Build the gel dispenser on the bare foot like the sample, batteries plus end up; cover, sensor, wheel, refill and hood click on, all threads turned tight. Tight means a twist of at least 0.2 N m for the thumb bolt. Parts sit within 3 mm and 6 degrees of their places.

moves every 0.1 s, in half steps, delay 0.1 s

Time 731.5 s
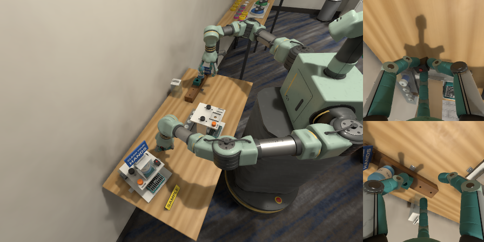C553 R531672479500600500461500408063t500460646i535520646m466520647e592623512 L459700360473596506593528478017t500516645i515492645m486493645e530631314

L585360542500510500500
L618388558500510500500
L640416570500510500500
L652432577500510500500
L657440577500510500500
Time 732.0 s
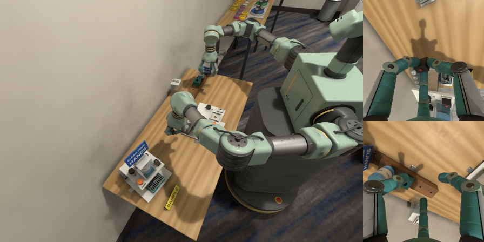C553 R531672479500600500461500408063t500460646i535520646m466520647e593623512 L479675370472596508592529472017t500516645i515492645m486493645e531612306

L659444580502510499500
L659444580502510499500e503458537
L659444580502510499500e503458550
L659444580500510500500e504456565
L658446578500510500500e506456578
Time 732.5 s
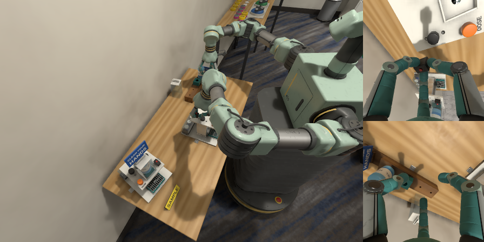C553 R531672479500600500461500408063t500460646i535520646m466520647e592623512 L510664387473596511589529466017t500516645i515492645m486493645e533601310

L659456580500510500500e508462590
L654476576499510498500i485506493m515507492e509476599
L621528559499510498500
L580578537
L540598517502504499500
